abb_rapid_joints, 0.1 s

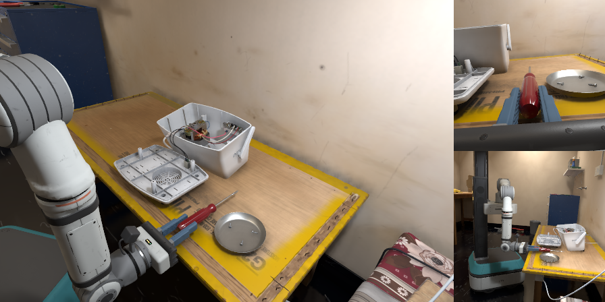R joints 100 93 88 110 91 -1, 176 -530 29, 87 -50 2, -50 -87 0, 25. Torso joints 368. Base. Camera -262 -711 528, 83 18 -52, 23 -97 4
MoveAbsJ [100.5,93.4,88.1,109.6,91.4,-1.2], vmax, fine, tool0;
g_MoveTo 25.5;
Set_torso [368.3];
Set_base [0.0,0.0,0.0];

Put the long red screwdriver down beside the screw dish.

MoveAbsJ [100.4,94.5,86.7,109.6,91.4,-1.0], vmax, fine, tool0;
g_MoveTo 0.4;
Set_base [0.3,0.0,0.0];
